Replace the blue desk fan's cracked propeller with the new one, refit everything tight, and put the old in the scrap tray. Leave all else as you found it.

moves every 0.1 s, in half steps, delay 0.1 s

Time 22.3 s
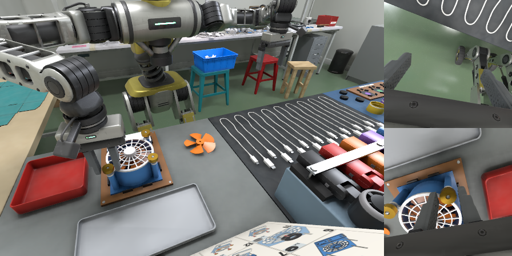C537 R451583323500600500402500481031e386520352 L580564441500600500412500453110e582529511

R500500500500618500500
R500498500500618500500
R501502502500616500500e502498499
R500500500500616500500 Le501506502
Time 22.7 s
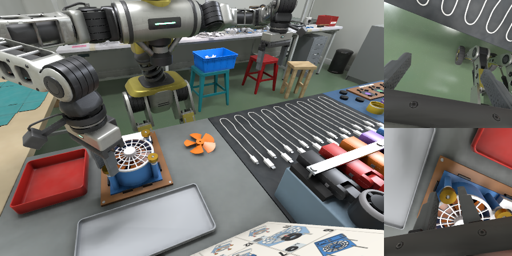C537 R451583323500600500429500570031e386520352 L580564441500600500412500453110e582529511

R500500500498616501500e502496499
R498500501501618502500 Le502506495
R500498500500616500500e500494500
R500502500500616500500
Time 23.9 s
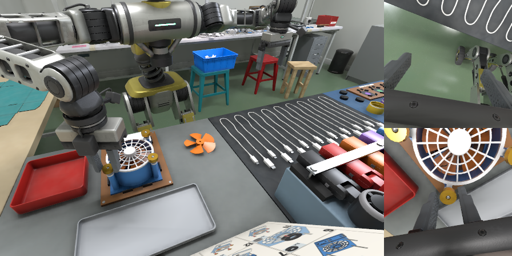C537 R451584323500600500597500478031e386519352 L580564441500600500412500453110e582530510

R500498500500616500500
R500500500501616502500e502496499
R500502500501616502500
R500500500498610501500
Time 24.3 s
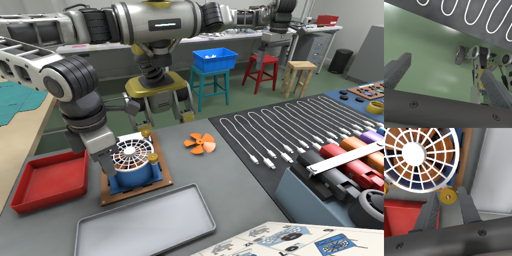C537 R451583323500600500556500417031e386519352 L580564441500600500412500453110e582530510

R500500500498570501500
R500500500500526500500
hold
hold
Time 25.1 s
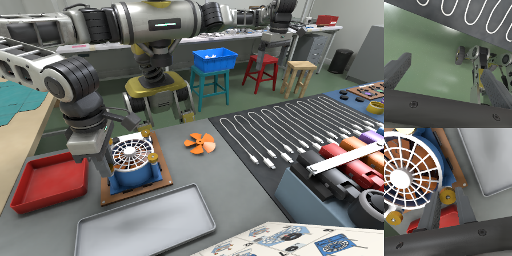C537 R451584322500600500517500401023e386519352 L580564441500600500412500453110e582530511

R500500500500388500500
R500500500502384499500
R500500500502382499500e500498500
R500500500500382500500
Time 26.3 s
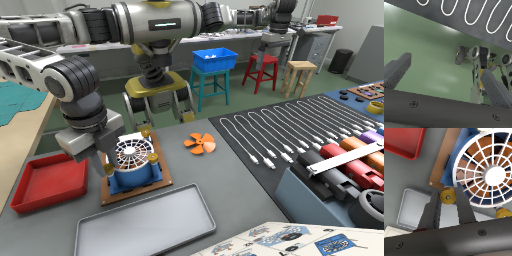C537 R451583322500600500546500589023e386520352 L580565441500600500412500453110e582530511

R500500500502382499500
R500500500502384499500
R500500500502384499500
R500500500500384500500e502498499
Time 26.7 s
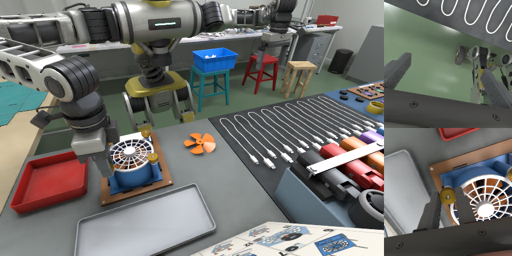C537 R452583322500600500462500593023e386520352 L580564441500600500412500453110e582530511

R500500500500382500500
R500500500500382500500
R500500500500384500500
R500500500502384499500e502498499
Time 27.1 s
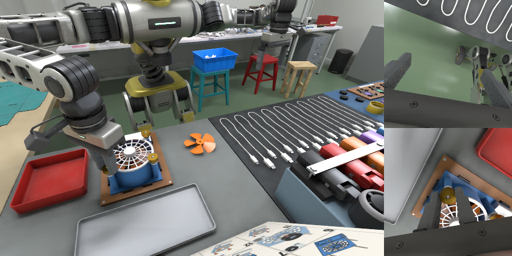C537 R452583322500600500405500532023e386520352 L580564441500600500412500453110e582529511

R500500500502382499500 Le501506502
R500500500500390500500e502498499
R500500500500430500500 Le502506495
hold
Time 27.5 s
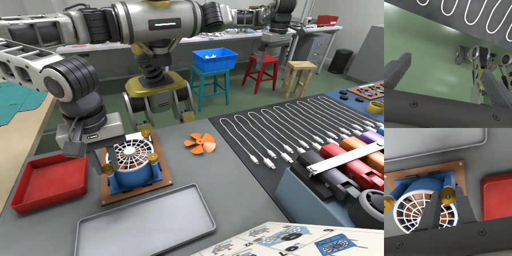C537 R451583322500600500413500451023e386521352 L580565441500600500412500453110e582530511

hold
hold
R501500502500512500515
R501500502500530500508e500494500
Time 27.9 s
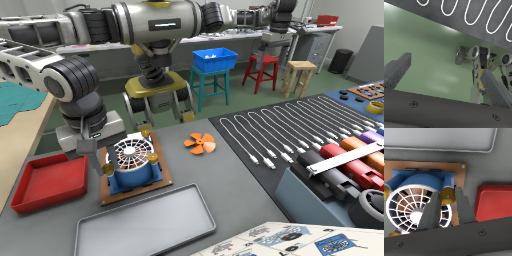C537 R452583322500600500419500441023e386521352 L580564441500600500412500453110e582530510

R500500500500564500500
R500500500500596500500
R500500500500612500500
R500498500500616500500e500496500
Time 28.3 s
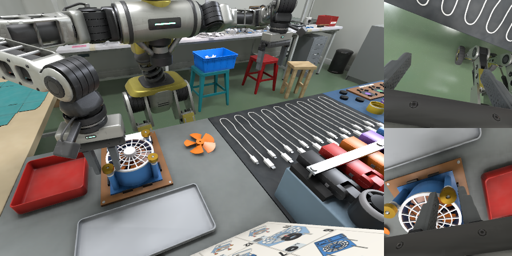C537 R452583323500600500402500481031e386520352 L580564441500600500412500453110e582530511

R500500500500618500500
R500500500498618501500
R500500500498616501500
R500498500500616500500e501494502
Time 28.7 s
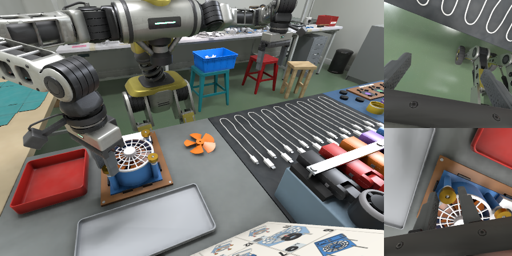C537 R452583323500600500422500562031e386520352 L580564441500600500412500453110e582529511

R500500500500618500500 Le502506499
R500500500500618500500
R500500500500616500500
R498502501500616500500
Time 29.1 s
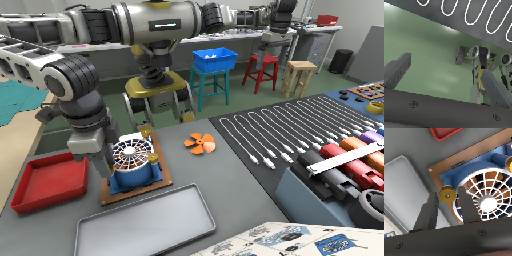C537 R452583323500600500496500600031e387519352 L580564441500600500412500453110e582530510

R500500500498616501500
R500500500498618501500
R500500500500618500500
R500500500500616500500
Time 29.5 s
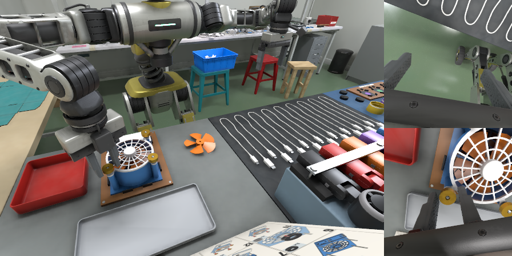C537 R452583323500600500573500568031e386519352 L580564441500600500412500453110e582530510

R500500500500616500500e502496499
R500500500500616500500
R500500500500616500500
R500500500501618502500
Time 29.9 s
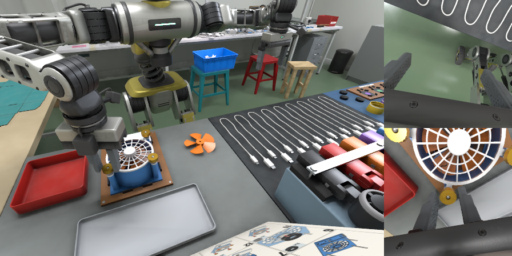C537 R452583323500600500599500489031e386519352 L580564441500600500412500453110e582529511

R500500500501618502500e502496499
R500500500498616501500
R500500500498616501500
R500500500500610500500e502498499
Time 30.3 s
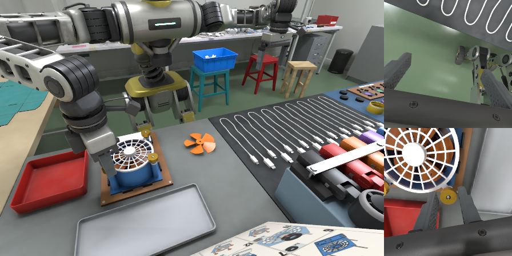C537 R452583323500600500556500417031e386519352 L580564441500600500412500453110e582529511

R500500500500570500500
hold
R500500500
R500500500500500500500
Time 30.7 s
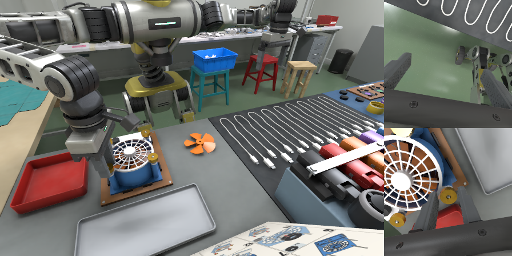C537 R452583323500600500507500400031e386519352 L580564441500600500412500453110e582529511

hold
R500500500
R500500500500498500469
R500500500500488500500
R500500500500472500500
R500500500500436500500
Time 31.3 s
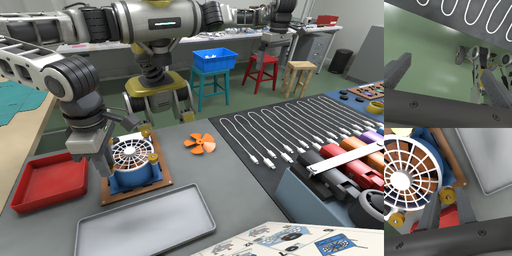C537 R452583323500600500510500401024e386519352 L580564441500600500412500453110e582529511

R500500500502402499500
R500500500502386499500e500498500
R500500500500384500500 Le501508497
R500500500500384500500
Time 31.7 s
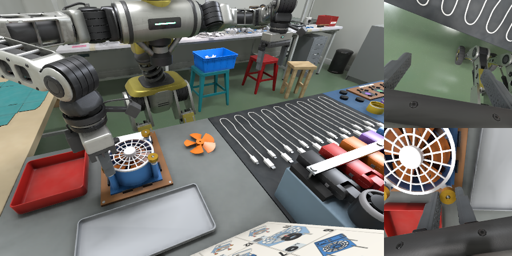C537 R452583323500600500567500426024e386519352 L580564441500600500412500453110e582529511

R500500500500384500500e502500499
R500500500500382500500
R500500500500382500500
R500500500500384500500
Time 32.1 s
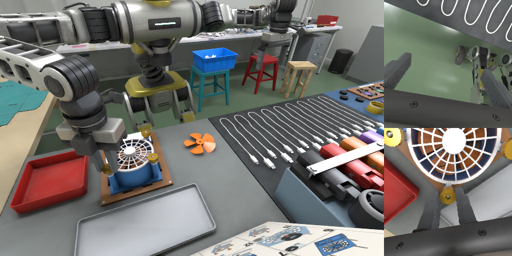C537 R452583323500600500600500502024e386519352 L580564441500600500412500453110e582530511

R500500500500384500500e502500499
R500500500502382499500
R500500500502382499500
R500500500500384500500
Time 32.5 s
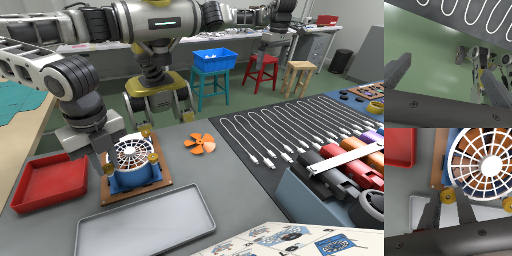C537 R452583323500600500564500577024e386520352 L580564441500600500412500453110e582530511

R500500500500384500500e502498499
R500500500502382499500
R500500500502382499500
R500500500500384500500
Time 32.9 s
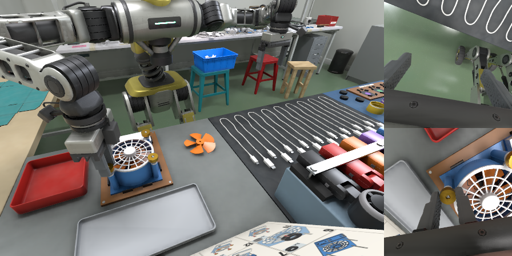C537 R452583322500600500483500599024e386520352 L580564441500600500412500453110e582529511

R500500500500384500500e503496501
R500500500502384499500 Le502506499
R500500500503382501500
R500500500500382500500
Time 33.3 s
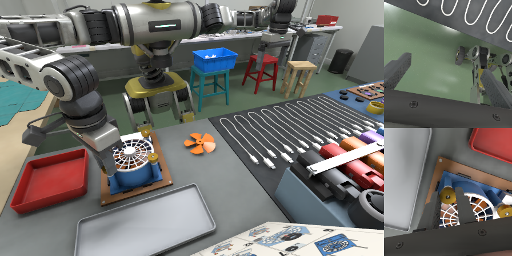C537 R452583322500600500414500552024e386519352 L580565441500600500412500453110e582531510

R498500501500384500500
R500500500500384500500
R500500500501390502500
R500494500500430500500
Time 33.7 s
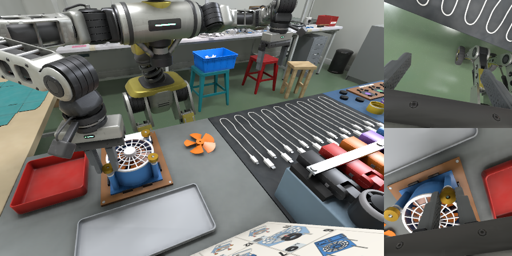C537 R452583323500600500405500468024e386520352 L580564441500600500412500453110e582530510

R500490500
R500492500500496500500
R500496500
hold
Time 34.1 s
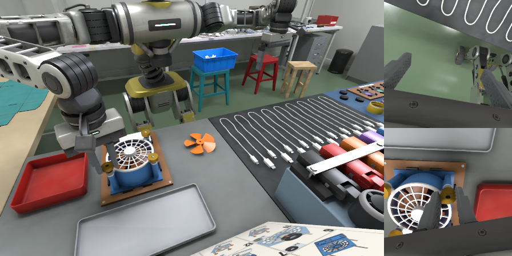C537 R452582323500600500419500441024e386520352 L580564441500600500412500453110e582530510

hold
R499488498500548500500
R500476491500596500500e504488498
R499476474500616500500e511488495
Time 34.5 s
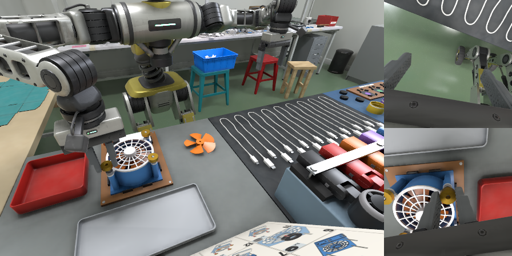C537 R451580322500600500408500461023e386520352 L580564441500600500412500453110e582530510

R498486457500616500500e518492492
R497498440500616500500e524498489
R497506429498616501500e531498486
R497524429498616501500
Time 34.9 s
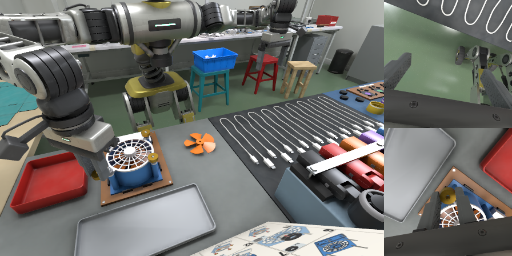C537 R451578310500600500416500554023e391518350 L580564441500600500412500453110e582530510

R496538434498616501500
R498554446498616501500
R498564461498616501500
R500568476498616501500
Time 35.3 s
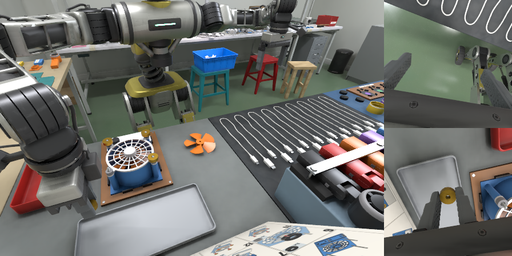C537 R450587299500600500475499597023e397521348 L580564441500600500412500453110e582530511

R501564487498612501500e517518494
R500556496498588501500
R499544498497560499500
R500534500499530498500
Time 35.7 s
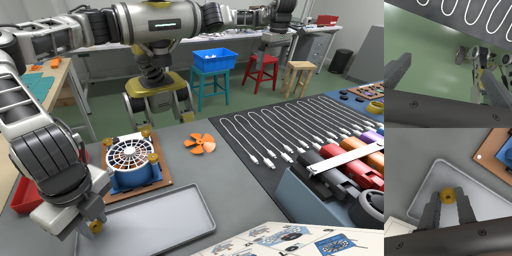C537 R450599296500600500545500589023e402525346 L580564441500600500412500453110e582530510

R500522500500510500500
R500510500
hold
hold
R500502500500500500514
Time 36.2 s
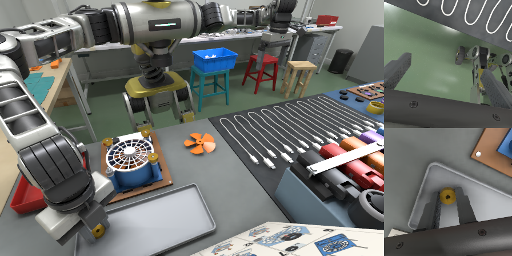C537 R450603296500600500553500585024e402528346 L580564441500600500412500453110e582530510

R500502500500500500512
hold
hold
R500486500500504500500
